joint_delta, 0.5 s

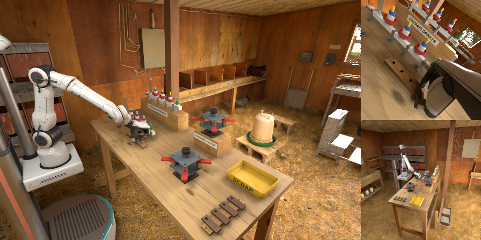R joints 39 7 119 39 49 -104, 534 -210 876, 4 2 -100, 96 28 5, 0, tips 24 51 154, 26 80 156, 9 63 94, -14 59 84, -30 57 76. Torso joints 402. Base. Camera 77 -1236 1522, 56 72 -41, 79 -61 0

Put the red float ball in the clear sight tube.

R499494496490506510501t500501499i500497499m500500501r499500500l501499500 B500500500
